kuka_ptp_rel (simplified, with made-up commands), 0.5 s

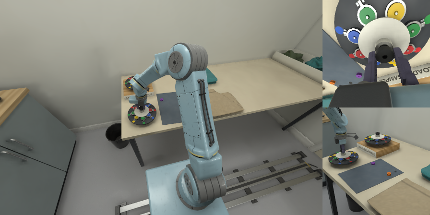R joints 0 35 28 104 -36 54 -139, 530 169 85, 0 0 -100, 28 96 0, 29. Torso joints 453. Camera 17 167 639, 65 -15 -74, -23 -97 0

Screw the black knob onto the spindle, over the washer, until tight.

PTP_REL {A1 -11.04, A2 -2.75, A3 -13.83, A4 1.49, A5 11.91, A6 -3.50, A7 52.72}
GRIP(0.6)
